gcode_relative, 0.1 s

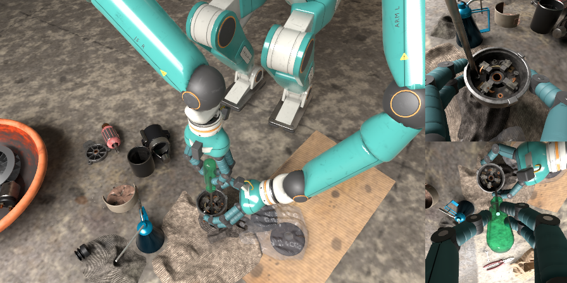R 520 95 266, 2 1 -100, -11 99 1, 13, tips 0 -14 145, 12 13 145, -12 18 146. L 500 84 80, 39 -77 -50, -90 -44 -2, 72, tips 0 46 145, 12 -43 146, -12 -43 146. Camera 828 325 846, -51 -36 -78, -54 84 -4

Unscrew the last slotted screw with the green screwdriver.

T1 G91 G1 X0.6 Y-0.4 Z0.2 A0.0 B0.0 C11.1 S0.0
T2 G91 G1 X-0.3 Y0.6 Z0.1 A0.0 B-0.2 C-1.9 S57.5
